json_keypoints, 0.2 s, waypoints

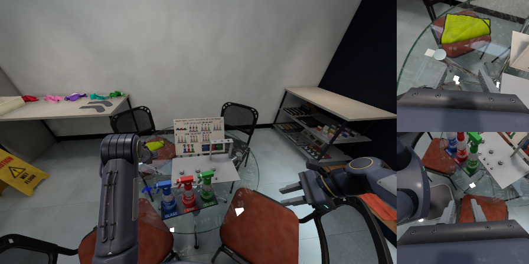R 348 -257 305, 13 57 -81, 98 -21 0, 35. L 646 418 101, 60 30 -74, 45 -89 0, 70. Base. Camera 60 11 759, 81 11 -57, 13 -99 0
{"right": {"points": [333.0, -325.7, 402.1, 321.6, -251.1, 304.9, 375.4, -262.8, 305.1]}, "left": {"points": [574.2, 382.3, 190.6, 666.0, 378.2, 101.4, 625.9, 458.3, 101.4]}, "base": [0.0, 0.0, 0.000]}

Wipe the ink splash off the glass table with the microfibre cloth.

{"right": {"points": [332.9, -325.3, 402.4, 321.5, -250.8, 305.0, 375.3, -262.5, 305.3]}, "left": {"points": [557.0, 405.6, 190.4, 648.8, 405.5, 101.1, 605.3, 483.8, 101.1]}, "base": [0.9, -0.2, -0.039]}
